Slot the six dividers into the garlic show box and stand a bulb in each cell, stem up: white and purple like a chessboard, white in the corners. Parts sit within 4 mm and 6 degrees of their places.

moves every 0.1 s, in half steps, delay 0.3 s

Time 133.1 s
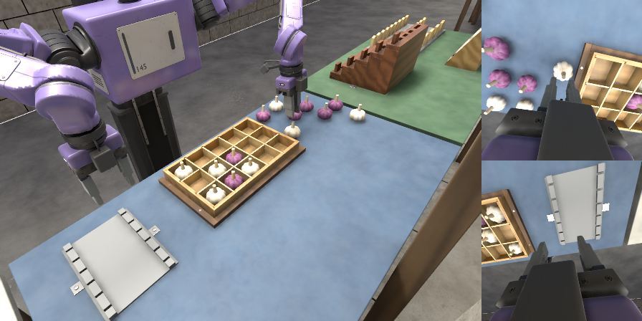C541 R428603347500600500431500428060e350527372 L534623443511599491433501426022e531538525

L480498508472494465500
L480498508472494465500
L481498509471494467500e502522517
L483500511472494468500e504526507
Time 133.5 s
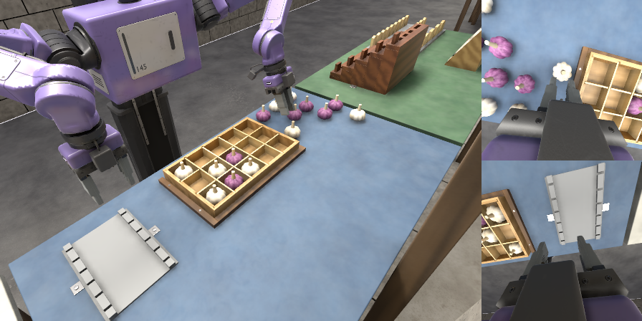C541 R428603347500600500431500428060e350527372 L530622445531592476436502423022e530539533

L487512507477494473500e510526493
L493526501482494478500
L503542494488498487500
L513550488
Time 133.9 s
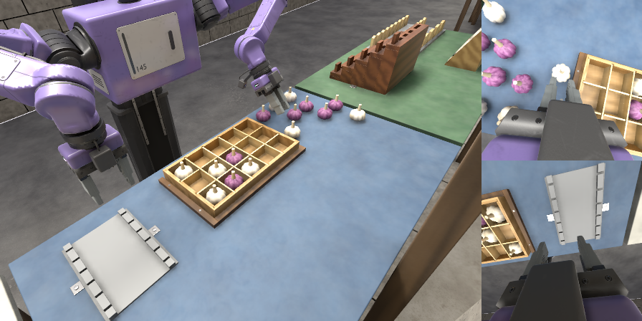C541 R428603347500600500431500428060e350527372 L527622447550578463439501420022e530542536

L520544486
L519532488500500500500
L511516492
hold
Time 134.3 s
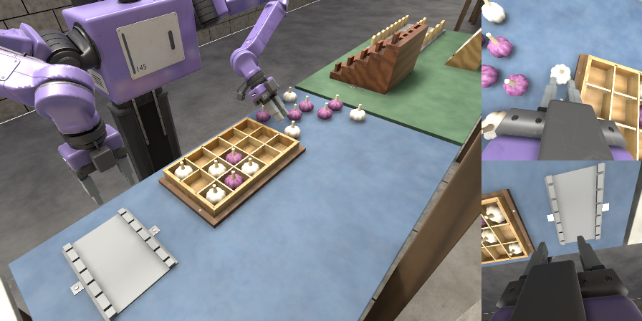C541 R428603347500600500431500428060e350527372 L528629446556571458441500420022e532546532

hold
hold
L500500500500500500485
hold
